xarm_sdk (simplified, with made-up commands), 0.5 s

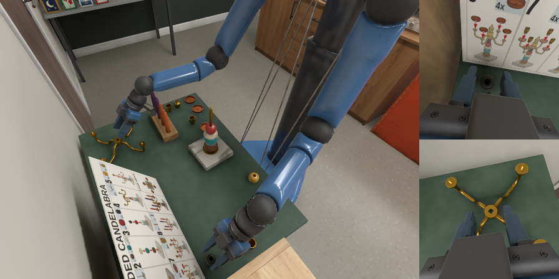R 740 -230 838, 67 0 -75, 0 -100 0, 48. L 656 363 803, 67 0 -74, -1 -100 0, 43. Base. Camera 739 485 1519, -33 -54 -77, -86 52 0
right.set_servo_cartesian([740.1, -229.5, 838.1, -180.0, -41.8, 0.0])
right.set_gripper_position(438)
left.set_servo_cartesian([656.4, 362.9, 803.2, 179.9, -42.1, -0.2])
left.set_gripper_position(388)
base.move(0.0, 0.0, 0.0)

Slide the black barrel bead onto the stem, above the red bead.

right.set_servo_cartesian([740.3, -229.4, 838.4, -179.9, -41.8, 0.0])
left.set_servo_cartesian([656.0, 361.9, 792.3, 180.2, -42.1, -0.4])
base.move(0.1, -0.1, 0.0)
